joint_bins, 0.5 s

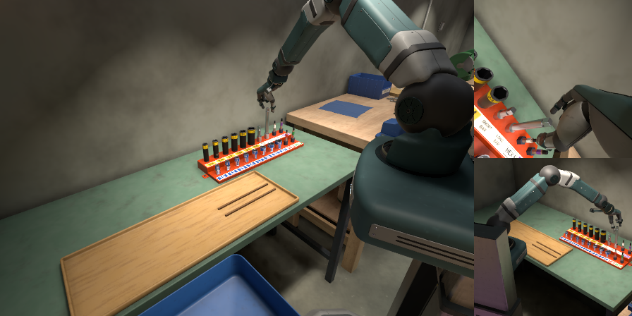R joints 42 49 82 7 -26, 576 -471 186, -9 -27 -96, 93 -37 2, 28, tips 15 17 124, 15 77 125, 6 43 72. Torso joints 758. Base. Camera 147 557 554, 44 -75 -49, -87 -49 -3

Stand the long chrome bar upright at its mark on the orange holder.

128 125 128 131 128 75 128 128 128 128 128 128 128 128 128 128 128 128 128
